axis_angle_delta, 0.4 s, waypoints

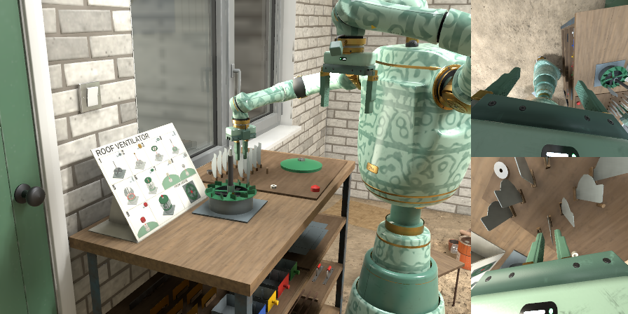R 429 -466 109, -1 -1 -100, -98 -20 1, 22. L 422 260 433, 0 0 -100, 43 -90 0, 110. Base. Camera 1010 1202 621, -30 -91 -28, -95 32 0

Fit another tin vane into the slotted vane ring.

right position: 0.0 0.0 -0.2; rotation: -0.60 -0.63 -0.49 0.1; gripper: 0.0
left position: 0.0 0.0 0.0
base: 0.0 0.0 0.0
